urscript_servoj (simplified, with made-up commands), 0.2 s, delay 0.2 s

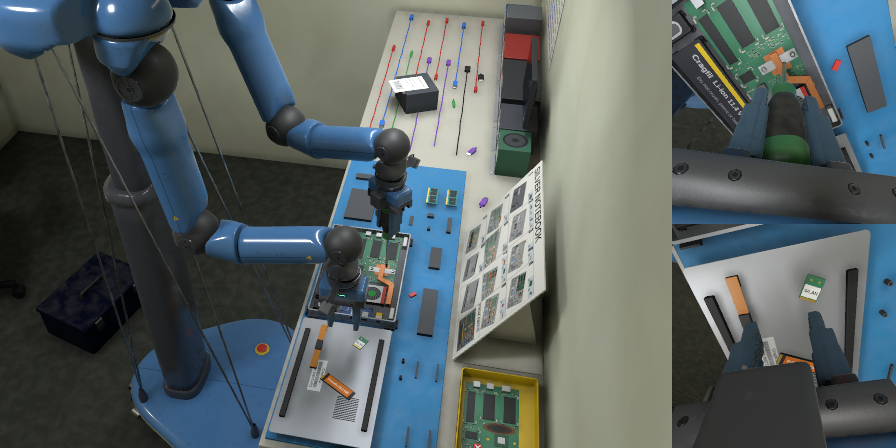R joints 5 1 104 0 -105 -95, 437 -249 109, 0 0 -100, 100 -1 0, 44. L joints -28 20 91 0 -111 -100, 494 -6 178, 0 0 -100, 78 -62 0, 30. Torso joints 835. Base. Camera 624 -1194 1259, -15 73 -67, 98 20 -1
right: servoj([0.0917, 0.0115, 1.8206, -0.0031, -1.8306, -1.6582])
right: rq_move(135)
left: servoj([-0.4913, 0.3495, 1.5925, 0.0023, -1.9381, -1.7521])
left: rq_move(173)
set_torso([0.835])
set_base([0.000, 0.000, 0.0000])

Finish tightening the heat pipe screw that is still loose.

left: servoj([-0.5059, 0.3234, 1.6275, 0.0002, -1.9549, -0.7917])
left: rq_move(201)
set_base([0.000, 0.000, 0.0003])
